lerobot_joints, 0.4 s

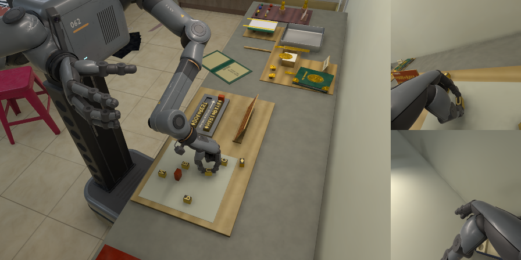R joints -38 95 63 140 -143 59 -21, 515 -279 522, 89 43 -12, 44 -90 4, 96, tips 17 -13 122, 29 106 123, 6 107 125, -18 107 121. L joints 61 17 -88 84 30 -88 139, 561 -61 45, 11 -18 -98, -70 -71 5, 9, tips 16 -28 124, 25 -63 126, 6 -44 71, -13 -40 63. Torso joints 712. Camera 864 -556 849, -39 56 -73, 85 53 -5
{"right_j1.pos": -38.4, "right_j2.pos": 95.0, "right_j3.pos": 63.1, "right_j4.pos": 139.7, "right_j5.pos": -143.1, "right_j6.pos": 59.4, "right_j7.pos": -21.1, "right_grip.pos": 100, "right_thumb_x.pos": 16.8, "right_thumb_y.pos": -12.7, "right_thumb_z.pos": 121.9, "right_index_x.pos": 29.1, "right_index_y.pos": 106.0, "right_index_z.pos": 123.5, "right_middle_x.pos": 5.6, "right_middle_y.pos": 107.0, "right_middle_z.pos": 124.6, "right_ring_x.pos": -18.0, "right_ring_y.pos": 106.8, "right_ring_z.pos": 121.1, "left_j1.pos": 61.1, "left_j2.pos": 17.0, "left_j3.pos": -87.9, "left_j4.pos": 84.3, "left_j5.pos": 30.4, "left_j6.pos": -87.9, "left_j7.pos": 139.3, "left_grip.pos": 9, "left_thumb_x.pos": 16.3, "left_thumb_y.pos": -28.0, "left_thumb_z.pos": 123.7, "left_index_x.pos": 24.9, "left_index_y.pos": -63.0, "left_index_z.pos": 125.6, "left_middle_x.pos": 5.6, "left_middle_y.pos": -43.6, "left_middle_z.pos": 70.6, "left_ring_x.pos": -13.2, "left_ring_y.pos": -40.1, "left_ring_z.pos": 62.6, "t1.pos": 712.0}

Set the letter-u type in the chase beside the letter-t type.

{"right_j1.pos": -38.5, "right_j2.pos": 95.0, "right_j3.pos": 63.0, "right_j4.pos": 139.8, "right_j5.pos": -143.2, "right_j6.pos": 59.4, "right_j7.pos": -21.0, "right_grip.pos": 100, "right_thumb_x.pos": 16.8, "right_thumb_y.pos": -12.7, "right_thumb_z.pos": 121.9, "right_index_x.pos": 29.1, "right_index_y.pos": 105.9, "right_index_z.pos": 123.5, "right_middle_x.pos": 5.6, "right_middle_y.pos": 107.0, "right_middle_z.pos": 124.6, "right_ring_x.pos": -18.0, "right_ring_y.pos": 106.8, "right_ring_z.pos": 121.1, "left_j1.pos": 60.0, "left_j2.pos": 30.3, "left_j3.pos": -85.9, "left_j4.pos": 106.3, "left_j5.pos": 29.4, "left_j6.pos": -95.0, "left_j7.pos": 139.8, "left_grip.pos": 0, "left_thumb_x.pos": 17.3, "left_thumb_y.pos": -32.9, "left_thumb_z.pos": 122.5, "left_index_x.pos": 24.9, "left_index_y.pos": -56.9, "left_index_z.pos": 124.1, "left_middle_x.pos": 5.6, "left_middle_y.pos": -43.5, "left_middle_z.pos": 68.3, "left_ring_x.pos": -13.2, "left_ring_y.pos": -41.1, "left_ring_z.pos": 61.3, "t1.pos": 713.0}
